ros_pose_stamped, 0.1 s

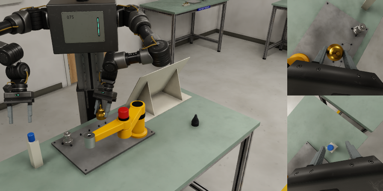R 619 -260 1123, 51 0 -86, 0 -100 0, 65. L 440 69 1020, 39 -26 -89, -56 -83 0, 50. Base. Camera 1728 135 1824, -87 10 -48, 12 99 0
right_pose: {position: {x: 0.6189, y: -0.2595, z: 1.1226}, orientation: {x: -0.965, y: -0.001, z: -0.263, w: 0.001}}
right_gripper: {position: 0.0652}
left_pose: {position: {x: 0.4397, y: 0.0694, z: 1.0197}, orientation: {x: 0.929, y: -0.283, z: 0.229, w: 0.068}}
left_gripper: {position: 0.0504}
base: {forward: 0.0000, left: 0.0000, turn_left: 0.000}

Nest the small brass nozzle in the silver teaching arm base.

right_pose: {position: {x: 0.6182, y: -0.2589, z: 1.1233}, orientation: {x: -0.965, y: -0.002, z: -0.263, w: 0.001}}
left_pose: {position: {x: 0.4287, y: 0.0497, z: 0.9855}, orientation: {x: 0.925, y: -0.294, z: 0.229, w: 0.075}}
left_gripper: {position: 0.0394}
